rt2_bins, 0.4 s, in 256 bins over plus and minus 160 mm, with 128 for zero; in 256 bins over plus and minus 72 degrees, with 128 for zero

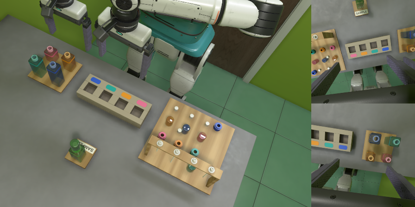R 399 -223 209, 0 0 -100, 7 -100 0, 128. L 441 8 304, 0 0 -100, 0 -100 0, 128. Base. Camera 869 256 1008, -46 -13 -88, -49 86 13

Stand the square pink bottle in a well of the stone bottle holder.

0 129 92 109 128 128 128 80 130 192 104 128 128 129 0 128 128 128
